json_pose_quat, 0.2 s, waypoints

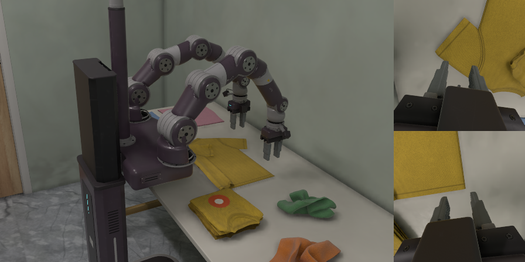R 505 -153 874, 1 0 -100, 100 2 1, 40. L 552 160 871, 0 0 -100, -100 -2 0, 40. Base. Camera -481 -1272 1648, 45 79 -42, 87 -48 3
{"right": {"position": [0.505, -0.153, 0.874], "rotation": [0.004, 0.701, 0.713, 0.001], "gripper": 0.040}, "left": {"position": [0.552, 0.160, 0.871], "rotation": [0.000, 0.713, -0.701, -0.001], "gripper": 0.040}, "base": [0.000, 0.000, 0.000]}

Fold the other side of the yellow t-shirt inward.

{"right": {"position": [0.502, -0.153, 0.856], "gripper": 0.036}, "left": {"position": [0.559, 0.159, 0.853], "gripper": 0.037}}
